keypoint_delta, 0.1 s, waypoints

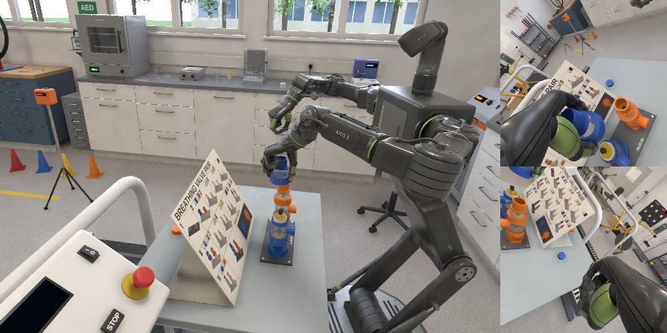R 130 443 1255, -1 100 1, -87 -1 -49, 0, tips 17 40 104, 20 53 107, 7 46 60, -10 44 54, -22 42 49. L 99 432 866, 0 100 -1, 79 0 -61, 50, tips 15 -13 124, 24 -78 126, 7 -77 126, -10 -43 56, -22 -42 51. Base. Camera 692, 1 43 90, 100 -3 0

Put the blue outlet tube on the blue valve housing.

R499500500505501503497501499t500498500i500501500m500499504r500498502l501499503 L502510472488500508511500491t502479497i499510499m500511498r500500500l500500500 B500500500
